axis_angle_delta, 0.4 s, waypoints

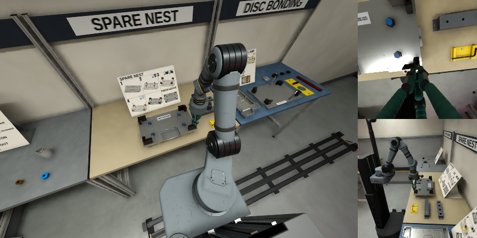R 464 -101 106, 0 0 -100, 64 -77 0, 9. Base. Head -17 52. Camera 12 147 785, 59 -18 -78, -29 -96 0

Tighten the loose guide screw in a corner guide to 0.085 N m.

position: 0.0 0.0 0.0; gripper: 2.4
